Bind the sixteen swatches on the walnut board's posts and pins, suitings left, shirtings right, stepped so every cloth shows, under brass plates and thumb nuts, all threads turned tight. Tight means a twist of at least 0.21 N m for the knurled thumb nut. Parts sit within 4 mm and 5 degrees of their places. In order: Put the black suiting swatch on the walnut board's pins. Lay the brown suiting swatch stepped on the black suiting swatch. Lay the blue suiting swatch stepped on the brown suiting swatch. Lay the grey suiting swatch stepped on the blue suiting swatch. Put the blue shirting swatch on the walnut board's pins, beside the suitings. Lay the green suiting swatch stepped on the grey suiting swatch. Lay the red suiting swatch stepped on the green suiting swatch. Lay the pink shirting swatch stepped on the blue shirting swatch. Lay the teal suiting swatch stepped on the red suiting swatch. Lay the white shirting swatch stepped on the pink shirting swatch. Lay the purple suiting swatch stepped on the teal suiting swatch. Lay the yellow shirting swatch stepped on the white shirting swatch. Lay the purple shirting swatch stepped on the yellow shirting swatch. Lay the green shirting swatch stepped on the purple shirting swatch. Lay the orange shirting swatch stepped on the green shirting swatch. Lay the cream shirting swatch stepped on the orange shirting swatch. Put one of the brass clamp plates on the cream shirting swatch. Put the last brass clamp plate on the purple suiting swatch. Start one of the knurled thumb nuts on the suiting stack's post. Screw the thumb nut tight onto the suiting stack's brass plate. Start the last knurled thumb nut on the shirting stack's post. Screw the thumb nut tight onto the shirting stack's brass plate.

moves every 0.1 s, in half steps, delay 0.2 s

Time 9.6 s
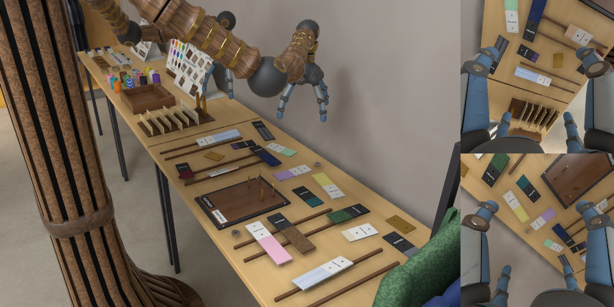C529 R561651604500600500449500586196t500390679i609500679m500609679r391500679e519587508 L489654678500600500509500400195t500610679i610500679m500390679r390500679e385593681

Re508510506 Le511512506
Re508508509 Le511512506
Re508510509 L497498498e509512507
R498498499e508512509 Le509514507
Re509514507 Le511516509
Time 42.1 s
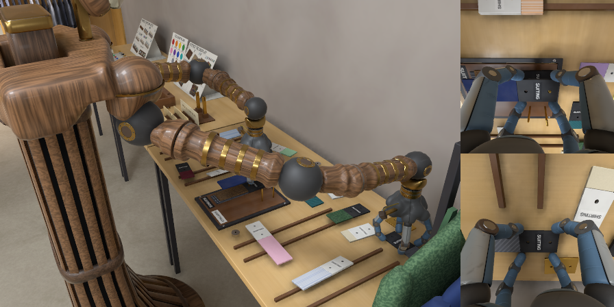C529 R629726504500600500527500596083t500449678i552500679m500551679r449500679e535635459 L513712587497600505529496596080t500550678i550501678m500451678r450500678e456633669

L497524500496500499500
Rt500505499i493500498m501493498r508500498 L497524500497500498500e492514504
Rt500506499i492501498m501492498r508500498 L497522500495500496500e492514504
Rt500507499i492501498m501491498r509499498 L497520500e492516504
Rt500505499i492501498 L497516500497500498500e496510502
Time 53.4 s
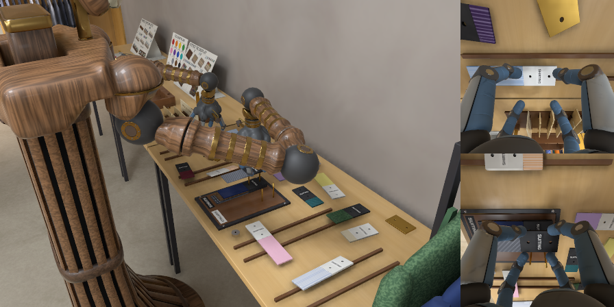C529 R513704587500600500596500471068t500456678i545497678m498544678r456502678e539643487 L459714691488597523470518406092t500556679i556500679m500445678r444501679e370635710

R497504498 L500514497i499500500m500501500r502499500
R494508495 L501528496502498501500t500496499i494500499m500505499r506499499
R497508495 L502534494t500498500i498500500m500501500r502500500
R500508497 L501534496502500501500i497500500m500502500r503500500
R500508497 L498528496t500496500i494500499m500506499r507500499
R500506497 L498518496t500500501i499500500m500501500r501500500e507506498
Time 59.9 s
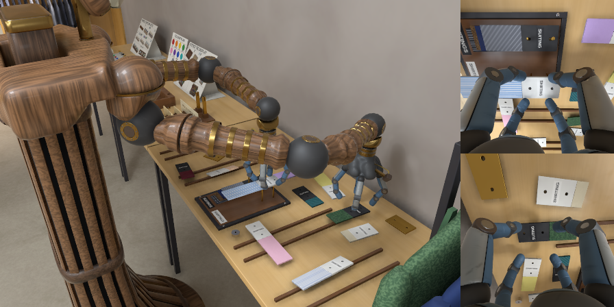C529 R603715546492600496405493530092t500444679i556500679m500556679r444500679e540627472 L524704564499600500529500596066t500544678i546502678m497458678r457497678e469625652

hold
hold
L497498500
hold
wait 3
R496498502 L496498502
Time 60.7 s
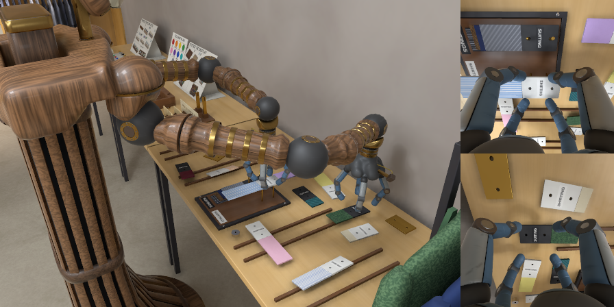C529 R604715546492600496404494526092t500444679i556500679m500556679r444500679e540627472 L524704565500600499528501596066t500544678i546502678m497458678r457497678e468626653

R495496503
L496498502
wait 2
R497500500
R498512499 L494500498503500500500
R498526499 L491504495
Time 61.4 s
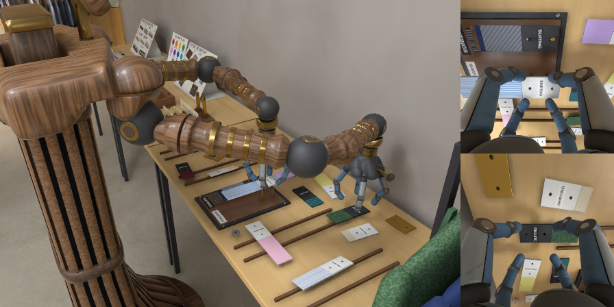C529 R604715546492600496404494526092t500444679i556500679m500556679r444500679e540627472 L524704565500600499528501596066t500544678i546502678m497458678r457497678e468626653

R497532500 L492508497503498500500
R497532500e502516520 L494508501
R496526499 L496506502
R496518499500500500500 L497506500
R497508500 L497506500
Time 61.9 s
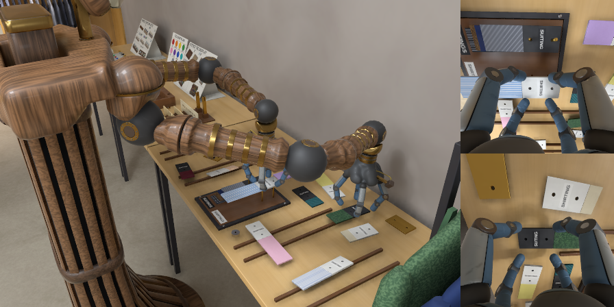C529 R604723546492600496404493526092t500444679i556500679m500556679r444500679e540631474 L523706564500600502528498596066t500544678i546502678m497458678r457497678e469626652

L497506500
hold
hold
hold
hold
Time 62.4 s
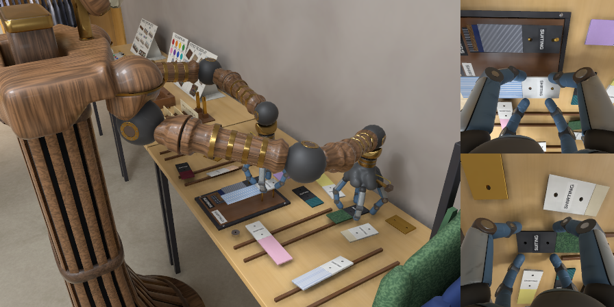C529 R604725546492600496404493526092t500444679i556500679m500556679r445500679e540632474 L523708564500600502528498596066t500544678i546503678m497458678r458496678e469627652

hold
Rt500505500i495500500m500494500r506500500 L498502499505502504500
Rt500511500i489500500m500488500r512500500 L498506499509502505500
Rt500511500i488500500m500488500r512500500 L498512499508500503500
Rt500501500i497500500m500496499r503500499 L497516500
Rt500502498i496500498m500494497r506499497 L497518500498500499500
Rt500507498i491500497m501489497r511499497 L496520502497500498500e498508503
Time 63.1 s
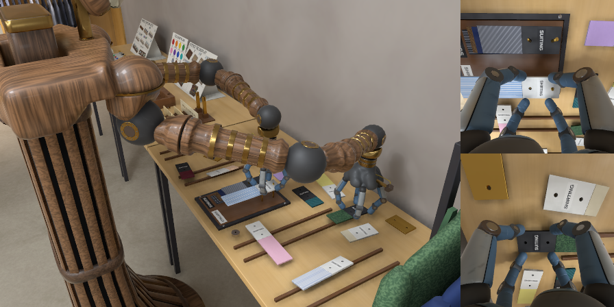C529 R604725546492600496404493526075t500453679i547500679m500547680r453501680e540632474 L523710564497600506528495596066t500544678i546503678m497458678r458496678e470627648

Rt500509498i489501497m501489497r511499497 L496524502497500498500
Ri489501498m501489498r511499498 L496528502497498498500
Rm501490497 L498528503497498498500
Ri490502497m502490497r510498497 L496524502497500498500
L499520502
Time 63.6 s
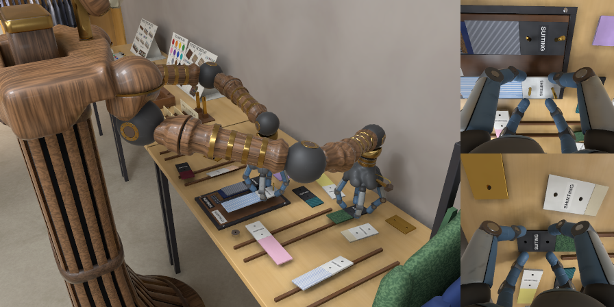C529 R604725546492600496404493526068t500456678i545498678m498544678r457502678e540632474 L523717564499600504528497596066t500544678i546503678m497458678r458496678e469630649

L497518500498500499500
L496514502
L496510502498500499500
L499506502
hold
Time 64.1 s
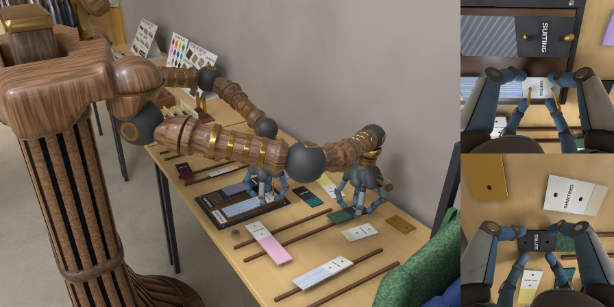C529 R604725546492600496404493526067t500456678i545497678m497542678r458503678e540632474 L523723564500600502528498596066t500544678i546503678m496458678r458496678e468634650

hold
L497498500r508504497
L497496500t500500499i496497498m503501499r502504498
L499482502t500509501i506497500m504490501r491504500
L499462502t500515501i513497500m504483501r484504500
L497442500t500514501i515498501m503482501r482502501e503468505
R497498500 L498428506499498502500i510500501m500489501r489500501e504460508
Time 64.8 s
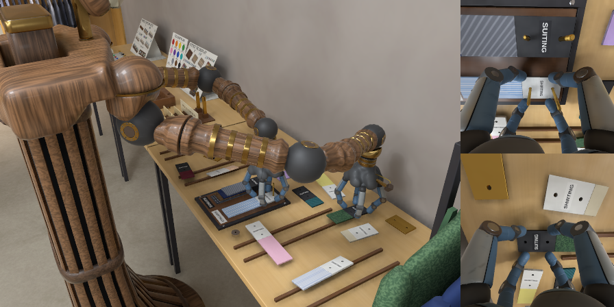C529 R604725546492600496404493526067t500456678i545497678m497542678r458503678e540632474 L523723564500600502528498596067t500544677i546503678m496458677r457497678e468635650

R497488500 L510426536499488502500e493462525
R493474502 L520436569500478500500i501500500m500499500r499500500
R474462510 L528456596500472500500
R450458522 L531480609499468502500
R426454533501500498500e499480482 L534492616500466500500e467496548
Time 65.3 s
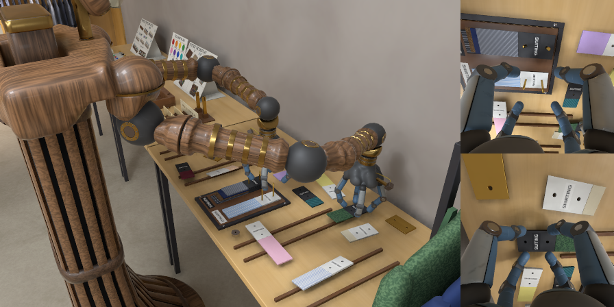C529 R604723546492600496404493526067t500455678i544497678m497542678r458503678e540631473 L526704572501600502519498598100t500560678i560500679m500440679r440500679e466625657

R408452539501500498500e499478482 L532496614500466500500e468494544
R397452544501500498500e500482487 L533496613500464500500e472500536
R392454547e501486496 L535498614501464498500e472504532
R390460549500502500500e502490504 L535500614501466498500e477502525
R388468549501502498500e504496511 L533500610500468500500e484500518
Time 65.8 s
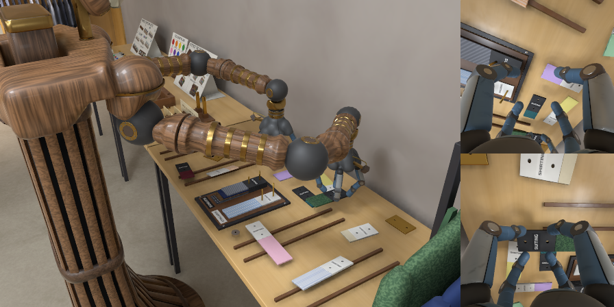C529 R584711555495600497404496526067t500455678i544496678m497542678r458503678e539625466 L536701603499600500486500599100t500560678i560500679m500440679r440500679e457623671

R384478551e505500519 L528502596501470498500e486502514
R384486551502500501500e508504529 L524502580501476498500e492504507
R382492552502500501500e509508537 L517502562501482498500e499502502
R382496552503500500500e509510543 L512500543501486498500
R384500551 L504500521
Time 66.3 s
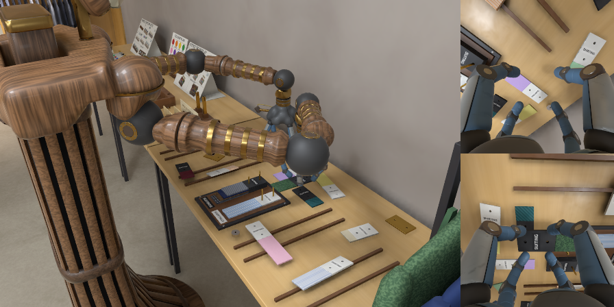C529 R553703569497600498404498528067t500455678i544496678m497542678r458503678e540622467 L545702631499600500458500591100t500560678i560500679m500440679r440500679e451624677

R388500549501502498500
R397502544
R412502537
R435502528502500501500e504506544
R454502520e501506534
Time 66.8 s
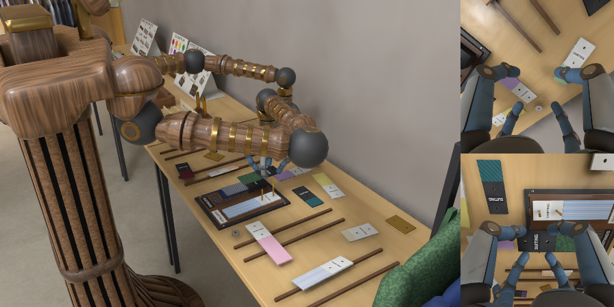C529 R525703581500600499404500529067t500455678i544496678m497542678r458504678e542625481 L547703637499600500452500588100t500560678i560500679m500440679r440500679e451624677

R474500510
hold
hold
hold
hold
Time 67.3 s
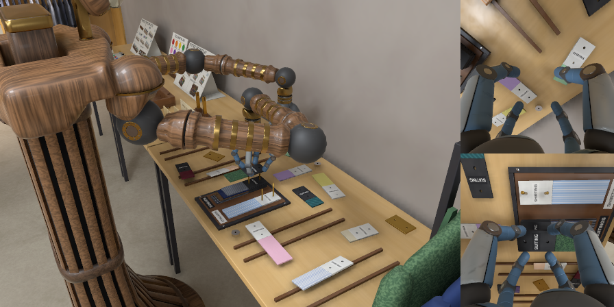C529 R512704587500600500404500529067t500455678i544496678m497542678r458504678e543626488 L547703637500600500453500588100t500560678i560500679m500440679r440500679e451623677

hold
hold
hold
R498500499
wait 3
R499500502
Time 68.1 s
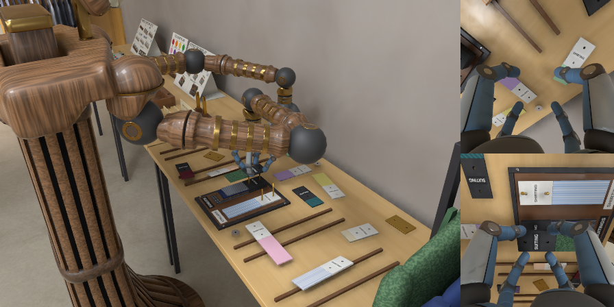C529 R513704587499600500404499529067t500455678i544496678m497542678r458504678e543627488 L547703637500600500453500588100t500560678i560500679m500440679r440500679e451623677

R499504502498500499500
R497508500
R497508500
R497506500
R497506500
R497506500
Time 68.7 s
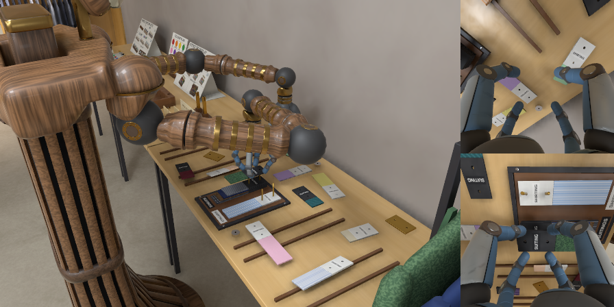C529 R513706587500600499404500529067t500455678i544496678m497542678r458504678e543627488 L547703637500600500453500588100t500560678i560500679m500440679r440500679e451623677

R497504500
R497502500
hold
hold
hold
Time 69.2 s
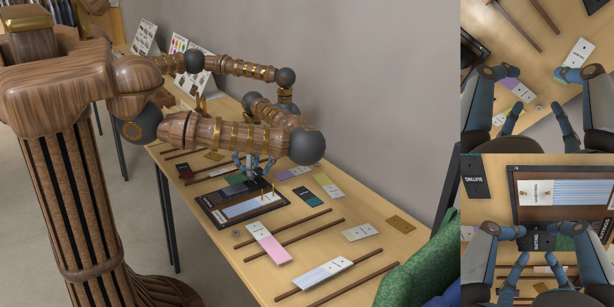C529 R513708587500600499404500529067t500455678i544496678m497542678r458504678e543629489 L547703637500600500453500588100t500560678i560500679m500440679r440500679e451623677

hold
R498502499506500502500
R500506497511502506500
R500512497
R498516499
R497520500498500499500
R497522500497498498500
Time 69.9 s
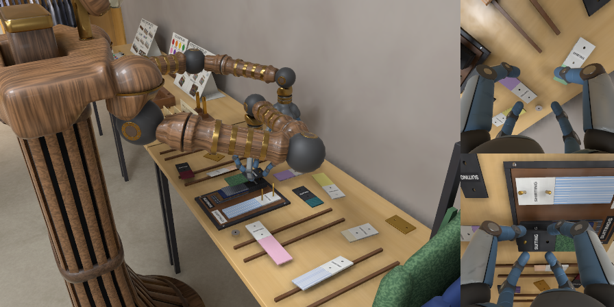C529 R513709587497600504404496529067t500456678i544496678m497542678r458504678e542632484 L547703637500600500453500588100t500560678i560500679m500440679r440500679e451623677

R496520502495498496500
R496518502495500496500
R497516500497500498500
R497512500497500498500
hold
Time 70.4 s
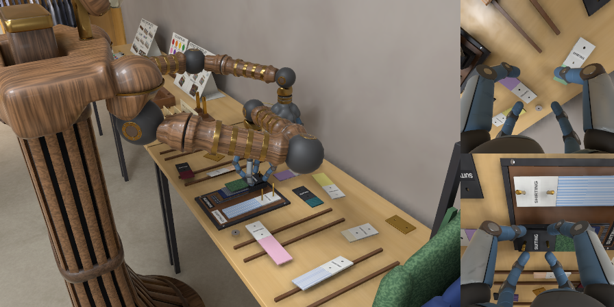C529 R513715587499600501404499529067t500456678i544496678m496542678r458504678e542634487 L547703637500600500453500588100t500560678i560500679m500440679r440500679e451623677

R497500500
hold
hold
Rt500504499i493504498m504494498r506496498
R497496500t500498500i500504500m504502500r498496500e502494504
R497482500t500491501i509504501m504511501r489496501
